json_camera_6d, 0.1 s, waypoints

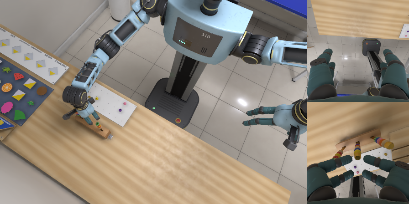R -307 59 935, -6 38 92, -65 -72 25, 20, tips 19 -18 109, 19 18 109, -19 17 109, -19 -16 108. L 353 79 596, -6 37 93, -88 -45 12, 112, tips 19 66 131, 19 -66 131, -19 -66 131, -19 66 131. Base. Camera 1078, 6 -37 -93
{"right": {"position": [-0.307, 0.059, 0.935], "rotation": [-0.762, 0.581, -0.287, -0.645, -0.722, 0.250], "gripper": 0.020, "thumb": [0.019, -0.018, 0.109], "index": [0.019, 0.018, 0.109], "middle": [-0.019, 0.017, 0.109], "ring": [-0.019, -0.016, 0.108]}, "left": {"position": [0.353, 0.079, 0.596], "rotation": [-0.464, 0.812, -0.354, -0.884, -0.452, 0.122], "gripper": 0.112, "thumb": [0.019, 0.066, 0.131], "index": [0.019, -0.066, 0.131], "middle": [-0.019, -0.066, 0.131], "ring": [-0.019, 0.066, 0.131]}, "base": [0.000, 0.000, 0.000]}

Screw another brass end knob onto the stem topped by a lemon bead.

{"right": {"position": [-0.317, 0.054, 0.937], "rotation": [-0.244, 0.894, -0.377, -0.968, -0.249, 0.038], "gripper": 0.020, "thumb": [0.019, -0.019, 0.109], "index": [0.019, 0.018, 0.109], "middle": [-0.019, 0.017, 0.108], "ring": [-0.019, -0.017, 0.108]}, "left": {"position": [0.353, 0.079, 0.596], "rotation": [-0.464, 0.812, -0.354, -0.884, -0.452, 0.121], "gripper": 0.112, "thumb": [0.019, 0.066, 0.131], "index": [0.019, -0.066, 0.131], "middle": [-0.019, -0.066, 0.131], "ring": [-0.019, 0.066, 0.131]}, "base": [0.000, 0.000, 0.000]}
